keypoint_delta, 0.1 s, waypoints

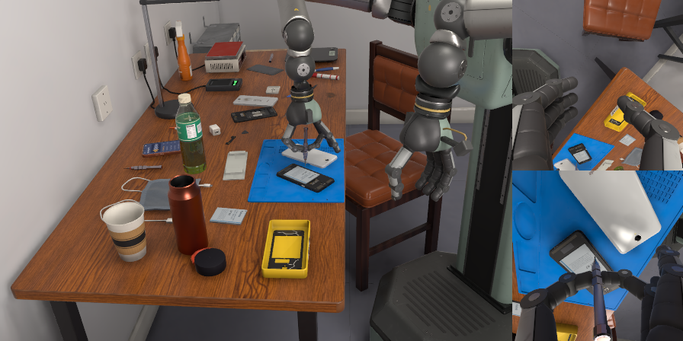R 79 705 1326, 2 100 -8, 97 0 25, 5, tips 0 -13 129, 23 81 144, 0 10 131, -23 81 144. L 245 553 862, -16 98 -8, -90 -18 -40, 52, tips 0 36 145, 23 -34 146, 0 -34 146, -23 -34 146. Base. Camera 770, -4 49 87, 100 8 0

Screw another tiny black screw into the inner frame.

R497500500512499499498499507t500522483i500501500m500467467r500501500 L500500499505501502496500500t500500500i500500500m500500500r500500500 B500500500
